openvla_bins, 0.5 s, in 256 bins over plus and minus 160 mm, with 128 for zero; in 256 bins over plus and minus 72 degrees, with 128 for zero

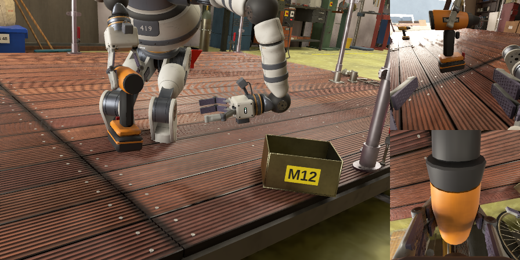R -185 -132 1036, 14 99 -2, 90 -12 41, 58. L 21 -51 1108, -99 15 -5, -9 -32 94, 120. Camera 502, 9 -95 -31

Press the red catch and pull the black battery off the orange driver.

186 84 131 126 156 138 104 77 136 126 128 128 128 255
